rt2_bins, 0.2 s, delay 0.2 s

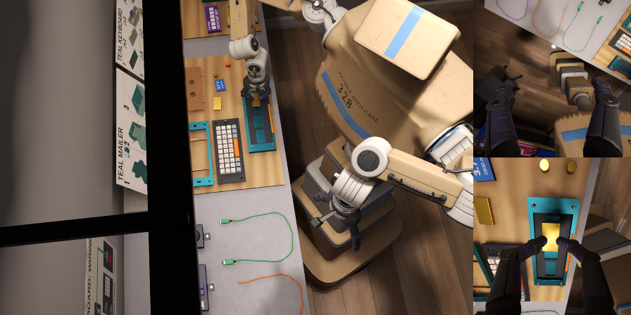R 170 -390 76, -1 -1 -100, -88 47 0, 13, tips 0 -16 145, 0 14 145. L 352 207 472, 0 0 -100, 0 -100 0, 126, tips 0 75 146, 0 -74 147. Base. Camera 721 395 1633, -21 -37 -91, -83 56 -3

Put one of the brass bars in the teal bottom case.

0 128 128 128 128 128 128 255 128 128 128 128 128 128 128 128 128 128 128 128 0 128 128 128 128 128 128 128 128 128
